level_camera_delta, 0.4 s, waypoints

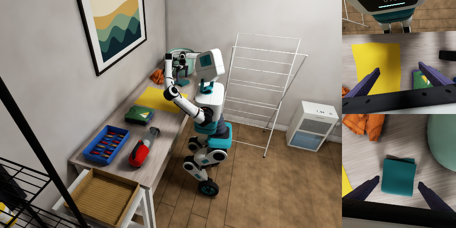R 111 1055 1922, 0 100 0, 70 0 71, 128. L -21 870 1433, 0 100 0, -23 0 -97, 128. Base. Camera 1111, 0 62 78, 100 0 0

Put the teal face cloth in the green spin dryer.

R498548499 L500500500
